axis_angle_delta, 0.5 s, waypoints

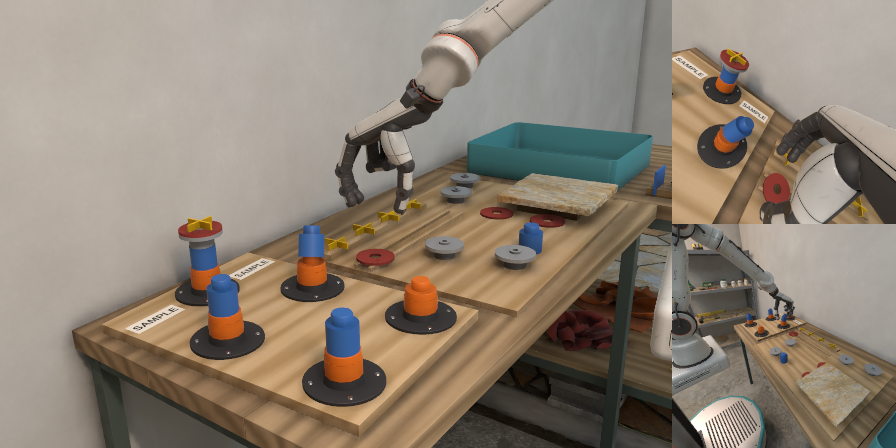R 661 20 987, 1 0 -100, 99 -12 1, 74, tips 21 19 176, 34 113 178, 9 114 178, -14 58 90, -31 56 80. Base. Camera 151 1050 1355, 47 -81 -34, -87 -49 -4

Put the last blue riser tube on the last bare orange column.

position: -12.7 -14.0 -1.3; rotation: -0.01 0.03 1.00 17.2; thumb: 0.0 0.0 0.0; index: 0.0 -0.1 0.0; middle: 0.0 0.0 0.0; ring: 0.0 -0.1 0.4; little: 0.1 -0.2 0.5
base: 0.0 0.0 0.0
